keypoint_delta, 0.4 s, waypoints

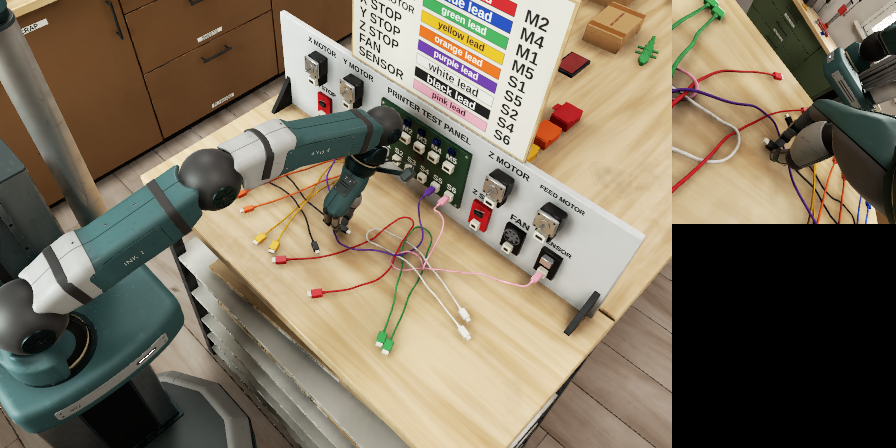R 2 987 779, -4 99 12, -71 5 -70, 0, tips 15 36 125, 17 58 127, 6 44 67. Base. Camera 1009, -1 78 62, 100 1 0

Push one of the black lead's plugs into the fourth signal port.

R513488472472480559484488553t501513496i502486495m500501496 B500500500
